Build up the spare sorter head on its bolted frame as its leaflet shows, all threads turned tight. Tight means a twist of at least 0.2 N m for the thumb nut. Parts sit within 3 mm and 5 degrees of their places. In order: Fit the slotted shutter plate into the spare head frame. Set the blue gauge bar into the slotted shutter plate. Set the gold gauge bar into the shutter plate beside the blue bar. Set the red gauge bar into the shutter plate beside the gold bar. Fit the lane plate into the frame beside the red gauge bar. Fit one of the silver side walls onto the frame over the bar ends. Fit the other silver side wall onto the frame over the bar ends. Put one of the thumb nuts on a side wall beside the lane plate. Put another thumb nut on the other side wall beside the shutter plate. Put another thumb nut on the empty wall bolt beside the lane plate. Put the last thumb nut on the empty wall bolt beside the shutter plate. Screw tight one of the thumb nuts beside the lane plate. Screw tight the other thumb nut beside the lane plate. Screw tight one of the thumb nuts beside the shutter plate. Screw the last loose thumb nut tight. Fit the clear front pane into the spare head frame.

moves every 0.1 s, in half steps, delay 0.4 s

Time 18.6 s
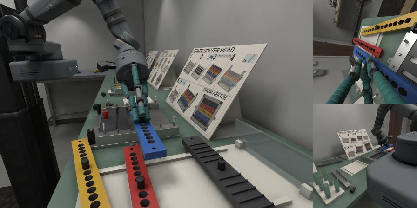C517 R487533348521558422409541506017e443439405

R442500593501504502500
R444502587
R458514564
R474522537
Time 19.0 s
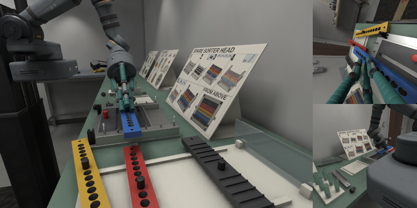C517 R476533366521558421409541506017e439435420

R488518516
R497506505
hold
hold
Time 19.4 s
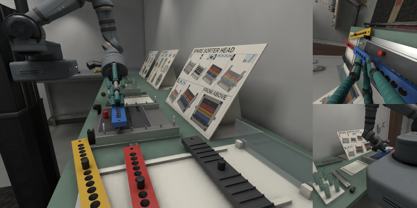C517 R464535384519558421409540508017e437434434

hold
hold
R498502500498500500500
R498504500498502500500
